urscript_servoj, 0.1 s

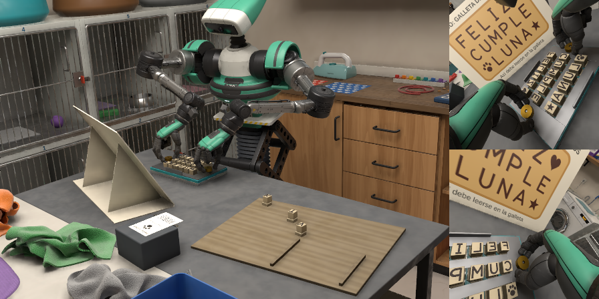R joints 108 10 -111 85 -114 90 -54, 565 -16 43, 8 2 -100, 68 -73 4, 27, tips 13 26 124, 24 68 125, 6 68 125, -10 40 57, -22 41 52. L joints 69 50 -59 90 78 -59 -4, 599 178 46, -1 -8 -100, -78 62 -4, 28, tips 15 -26 124, 24 -69 125, 6 -69 126, -10 -41 56, -22 -42 51. Torso joints 224. Base. Camera 2006 1132 667, -80 -51 -32, -52 85 -6
servoj([1.8880, 0.1684, -1.9389, 1.4864, -1.9853, 1.5755, -0.9409]) # right
rq_move(183) # right
set_thumb([0.013, 0.026, 0.124]) # right
set_index([0.024, 0.068, 0.125]) # right
set_middle([0.006, 0.068, 0.125]) # right
set_ring([-0.010, 0.040, 0.057]) # right
set_little([-0.022, 0.041, 0.052]) # right
servoj([1.2127, 0.8700, -1.0354, 1.5723, 1.3676, -1.0214, -0.0771]) # left
rq_move(181) # left
set_thumb([0.015, -0.026, 0.124]) # left
set_index([0.024, -0.069, 0.125]) # left
set_middle([0.006, -0.069, 0.126]) # left
set_ring([-0.010, -0.041, 0.056]) # left
set_little([-0.022, -0.042, 0.051]) # left
set_torso([0.224])
set_base([0.000, 0.000, 0.0000])

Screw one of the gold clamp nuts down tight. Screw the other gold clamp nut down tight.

servoj([1.9488, 0.3388, -1.9961, 1.6961, -2.1115, 1.2751, -1.2463]) # right
rq_move(158) # right
set_thumb([0.014, 0.022, 0.124]) # right
set_index([0.024, 0.072, 0.125]) # right
set_middle([0.006, 0.073, 0.126]) # right
set_ring([-0.010, 0.039, 0.061]) # right
set_little([-0.021, 0.040, 0.057]) # right
servoj([1.0847, 0.8304, -0.9227, 1.7412, 0.8774, -1.1581, 0.5925]) # left
rq_move(160) # left
set_thumb([0.015, -0.022, 0.124]) # left
set_index([0.024, -0.073, 0.125]) # left
set_middle([0.006, -0.072, 0.126]) # left
set_ring([-0.011, -0.042, 0.061]) # left
set_little([-0.021, -0.039, 0.055]) # left
set_base([0.000, 0.000, -0.0001])
